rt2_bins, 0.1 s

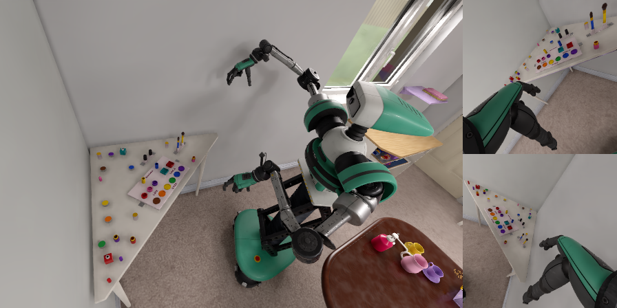R 432 -453 489, -8 8 -99, 99 10 -7, 96, tips 15 -12 123, 24 105 124, 6 106 125, -10 40 66, -22 39 60. L 401 39 195, 0 0 -100, -100 -1 0, 96, tips 15 12 123, 24 -105 124, 6 -106 125, -10 -40 66, -22 -39 60. Base. Camera 642 621 1019, -19 -69 -70, -97 4 23

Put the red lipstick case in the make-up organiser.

0 129 135 108 131 130 140 0 128 128 128 128 128 128 128 128 128 128 128 128 128 128 128 128 128 128 128 128 128 0 128 128 128 128 128 128 128 128 128 128 128 128 128 128 128 128 128 128
